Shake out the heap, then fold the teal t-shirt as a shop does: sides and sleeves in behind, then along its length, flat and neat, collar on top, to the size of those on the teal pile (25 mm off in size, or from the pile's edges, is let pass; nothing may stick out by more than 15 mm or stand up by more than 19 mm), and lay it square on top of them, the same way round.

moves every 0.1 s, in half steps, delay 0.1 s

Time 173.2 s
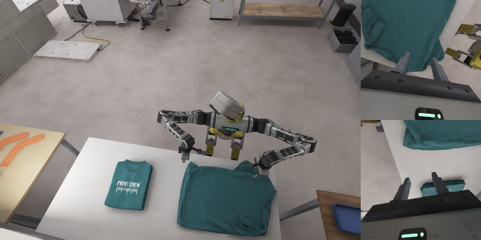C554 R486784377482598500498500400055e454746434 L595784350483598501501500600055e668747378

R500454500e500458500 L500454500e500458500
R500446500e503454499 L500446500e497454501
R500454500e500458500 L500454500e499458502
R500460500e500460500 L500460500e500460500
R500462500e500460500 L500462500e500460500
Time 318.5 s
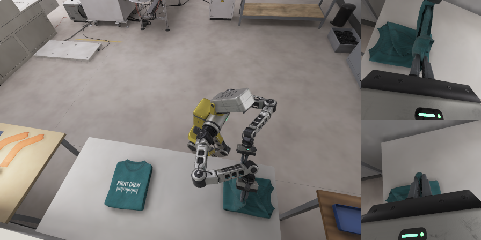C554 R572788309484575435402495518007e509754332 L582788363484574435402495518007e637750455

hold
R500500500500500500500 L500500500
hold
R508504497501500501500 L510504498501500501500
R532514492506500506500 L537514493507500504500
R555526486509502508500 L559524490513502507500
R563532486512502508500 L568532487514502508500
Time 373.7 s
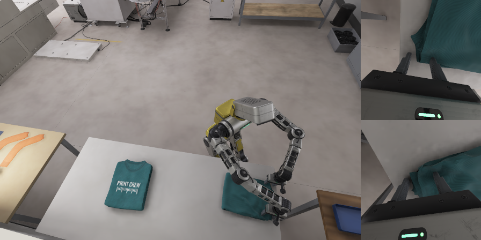C554 R622845298484598490405488527062e571774341 L638845350487599504403487522048e676775411

R497502501501500498492 L498502499500500500494
R493502502501500498485 L496502501499500502489
R491502501 L493502502
R491502501500500500490 L495502503500498500492
R491502501500500500490 L494502500
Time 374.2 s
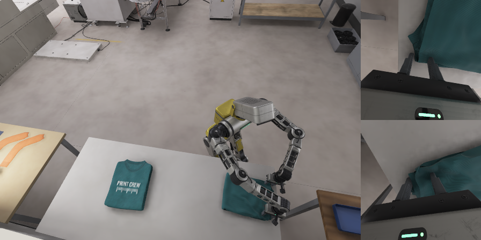C554 R620845299485598490404488527038e569774340 L637845350486599503404486522029e677775411

R491504501500500500492 L494504500500500500495
R491504501 L494504500
R491504503500500500492 L496504501500500500493
R491504503 L493504502
R491504501500500500490 L493504502500500500493
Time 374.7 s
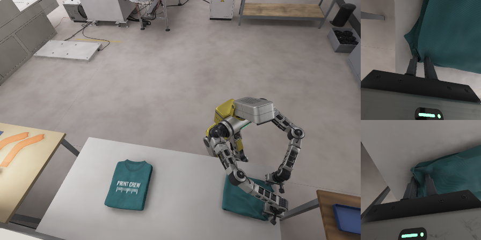C554 R618845299485598490404488527022e566773339 L635845351486599503403486522018e676775411

R491504501500500500490 L493502502
R491504501500500500494 L494504500500500500495
R489504501 L493504502
R491506501 L493504502
R491504501 L494504500
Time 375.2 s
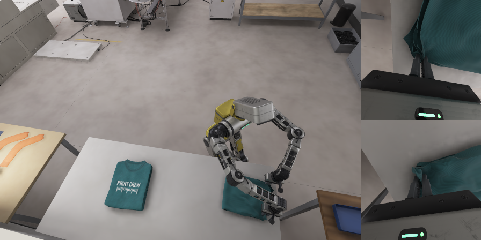C554 R616845300485598490404489527008e563772338 L634845351486599503403486522006e676775411

R491504501 L492502499
hold
hold
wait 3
R497494501 L497492501
R496484501 L496482501
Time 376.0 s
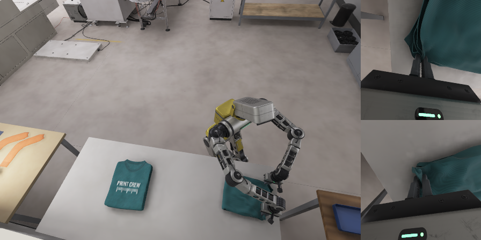C554 R615845300485598490404489527008e561772337 L633845351486599503403486522006e676775411

R496478501 L496476501500500500495
R498476499 L496476501
R498474499 L497476501
R498476499 L498474499
R497476501 L498474499
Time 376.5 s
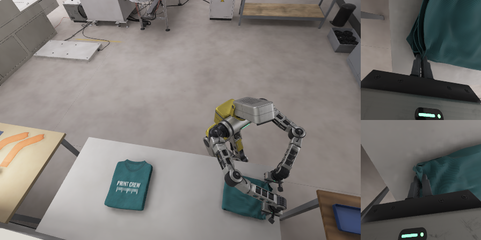C554 R614839300485598490404488527008e559768337 L632839352486599503403486522004e676771411

R499478502 L497478501
R500486500 L497486501
hold
hold
hold
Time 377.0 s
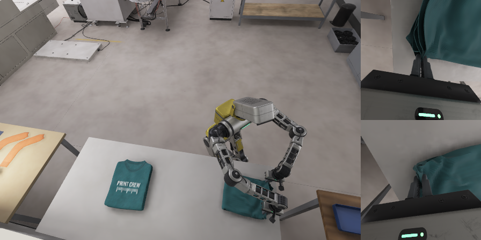C554 R614835300485598490404488527008e558767337 L631835352486599503403486522004e676770411

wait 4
R493484502503500499500 L493482502501500498500
R486466504503500497500 L486464504499500496500
R484458505502500494500 L479454506499502496500
R485460506504500495500 L481456506499502496500
R484462503504500495500 L482456504499500496500
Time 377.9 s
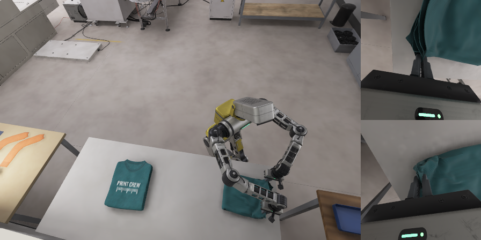C554 R612829301487599491404490527008e554764336 L629828352488599502403488522004e675766410

R484462503504500495500 L482456504499500496500
R484460505504500495500 L481456506499500496500
R484460505504500495500 L481456506499500496500
R484462503504500495500 L482456504499502496500
R486462504504500495500 L482456504499502496500
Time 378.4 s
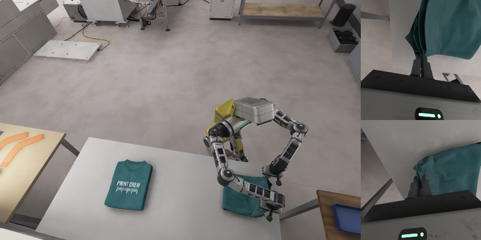C554 R607818302492600495404494527008e546759335 L624816354492600502403492522004e673758409

R485460506504500495500 L482456504499500496500
R485460506504500495500 L481456506500500494500
R484462503503500497500 L482456504
R484460503503500497500 L482456504499500496500
R484460505504500495500 L481456506497500495500
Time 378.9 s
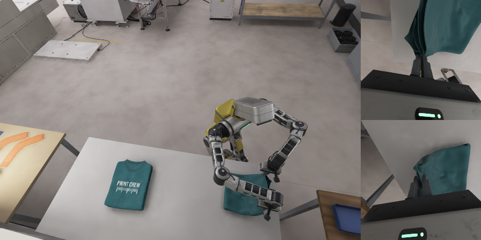C554 R603808303497600498404497526008e540755335 L619804355497600501403497523004e668751408

R485464506504500495500 L482458504497502495500
R491478501 L489474503
L497492501501500498500
R500500500
hold
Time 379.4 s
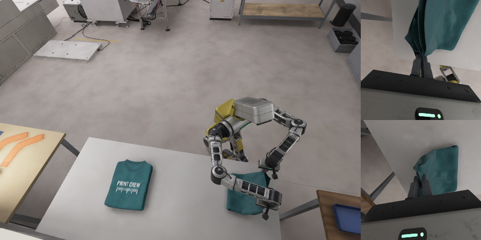C554 R600801304499600500404499526008e536753336 L615796356500600500403500524004e665746408

hold
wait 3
R500498500 L500498500
R500488500e499486502 L500490500e499484502
R500474500e499470502 L500474500e499468502
R502460501e500460500 L500460500e500458500
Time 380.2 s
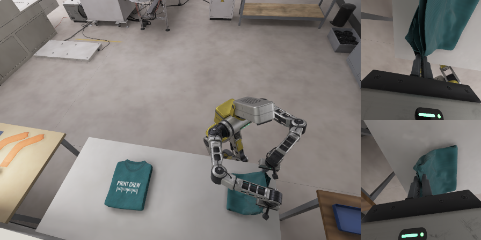C554 R600799304499600500404499526008e536752336 L615795356500600500403500524004e665745408

R500452500e500454500 L500452500e500454500
R500444500e499450502 L500444500e499450502
R500448500e499452502 L500448500e499452502
R500456500e500458500 L499456502e500456500
R500458500e498458499 L500460500e500458500
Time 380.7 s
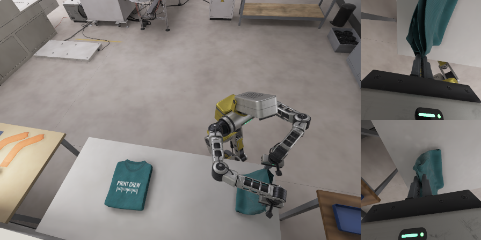C554 R600786304499600500404499526008e536740336 L615781356500600500403500524004e664733408

R500458500e498456499 L500458500e500456500
R500456500e500454500 L500456500e500456500
R500456500e500456500 L500456500e500456500
R500458500e498458499 L500458500e500456500
R500466500e498460499 L500466500e502460501
